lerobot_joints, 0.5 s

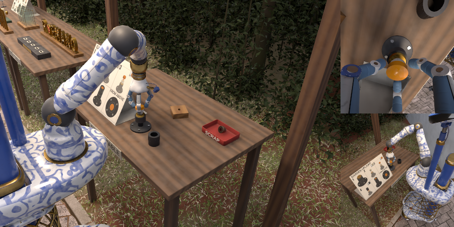R joints 39 41 67 115 -46 57 -120, 455 86 113, -1 1 -100, -99 15 1, 49, tips 0 -33 146, 28 16 146, -28 16 147. Torso joints 568. Base. Camera -229 -918 838, 56 64 -53, 76 -64 3
{"j1.pos": 39.4, "j2.pos": 41.1, "j3.pos": 67.1, "j4.pos": 115.2, "j5.pos": -45.8, "j6.pos": 56.6, "j7.pos": -120.3, "grip.pos": 35, "thumb_x.pos": 0.0, "thumb_y.pos": -33.2, "thumb_z.pos": 146.3, "index_x.pos": 28.3, "index_y.pos": 16.3, "index_z.pos": 146.4, "middle_x.pos": -27.6, "middle_y.pos": 16.1, "middle_z.pos": 146.7, "t1.pos": 567.8, "forward.pos": 0.0, "left.pos": 0.0, "turn_left.pos": 0.0}

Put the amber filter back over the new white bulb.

{"j1.pos": 40.0, "j2.pos": 41.2, "j3.pos": 67.0, "j4.pos": 115.1, "j5.pos": -46.0, "j6.pos": 56.6, "j7.pos": -120.9, "grip.pos": 33, "thumb_x.pos": 0.0, "thumb_y.pos": -32.7, "thumb_z.pos": 146.8, "index_x.pos": 28.1, "index_y.pos": 15.6, "index_z.pos": 146.9, "middle_x.pos": -28.0, "middle_y.pos": 16.4, "middle_z.pos": 146.7, "t1.pos": 567.9, "forward.pos": -0.1, "left.pos": 0.1, "turn_left.pos": 0.0}
